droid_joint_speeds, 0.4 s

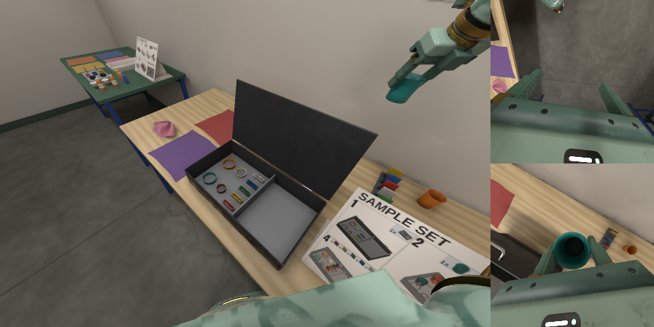R joints 133 77 -105 89 -128 108 -11, 487 -534 431, 41 -11 -91, -23 -97 1, 58. L joints 130 11 63 73 -7 156 42, 279 578 570, 0 0 -100, -47 88 0, 110. Torso joints 375. Base. Head -12 48. Camera 130 -17 610, 65 -14 -74, -21 -98 0

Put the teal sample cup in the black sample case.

[-0.03, -0.21, 0.15, 0.31, 0.09, 0.12, 0.25, 0.53, 0.00, 0.00, 0.00, 0.00, 0.00, 0.00, 0.00, 0.00, 0.000, 0.000, 0.000, 0.000, 0.00, 0.00]
